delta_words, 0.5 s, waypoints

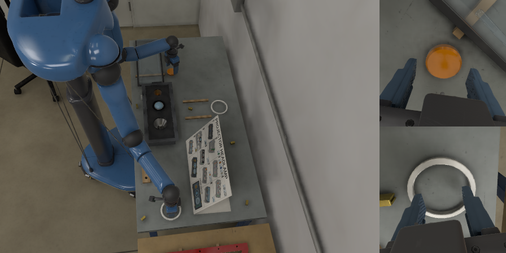R -8 1550 443, 0 100 0, 13 0 -99, 54. L -30 1540 1345, 0 100 -1, -61 1 79, 72. Base. Camera 1587, 5 86 51, 100 -6 0

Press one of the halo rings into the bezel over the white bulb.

R right 2 down 16 away 2 tipaway 0 L left 1 away 1 cw 1 B500500500
